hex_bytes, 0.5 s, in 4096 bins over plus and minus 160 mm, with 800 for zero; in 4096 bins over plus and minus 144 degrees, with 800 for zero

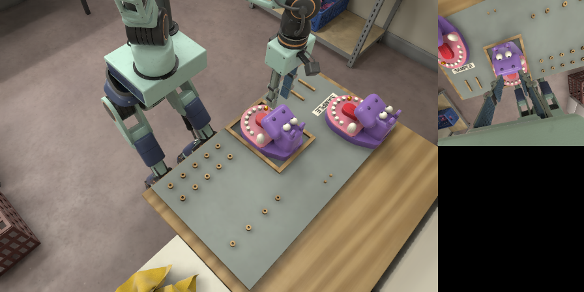R 160 653 566, 0 100 0, -74 0 -67, 41. Base. Camera 865, 0 85 53, 100 0 0

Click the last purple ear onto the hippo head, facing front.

5317AA76680080080091C800800800
